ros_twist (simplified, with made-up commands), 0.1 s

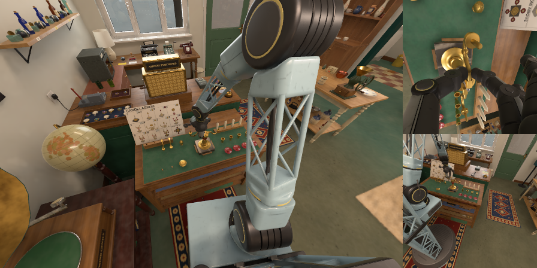R 637 124 223, 31 4 -95, 94 15 31, 2, tips 0 -14 175, 30 95 176, 0 11 178, -30 95 176. Base. Head -8 49. Camera 17 193 909, 65 -9 -75, -14 -99 0

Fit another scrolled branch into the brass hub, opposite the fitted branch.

twist: {linear: {x: -0.001, y: -0.001, z: -0.021}, angular: {x: 0.00, y: 0.00, z: 0.00}}
gripper: {position: 0.000}
thumb: {thumb_x: 0.000, thumb_y: 0.000, thumb_z: 0.000}
index: {index_x: 0.000, index_y: 0.000, index_z: 0.000}
middle: {middle_x: 0.000, middle_y: 0.000, middle_z: 0.000}
ring: {ring_x: 0.000, ring_y: 0.000, ring_z: 0.000}
cmd_vel: {linear: {x: 0.000, y: 0.000}, angular: {z: 0.00}}
head: {pan: 0.00, tilt: 0.00}
